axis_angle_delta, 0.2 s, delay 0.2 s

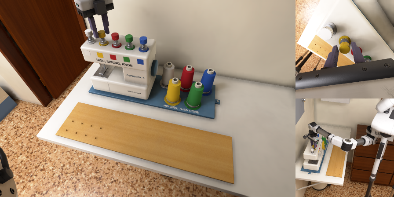R 734 275 282, 0 0 -100, 96 -28 -1, 35. Base. Camera 342 -194 588, 54 37 -76, 55 -83 -1

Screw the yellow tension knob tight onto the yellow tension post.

position: 0.0 0.0 0.0; rotation: 0.00 0.00 1.00 54.7
base: 0.0 0.0 0.0
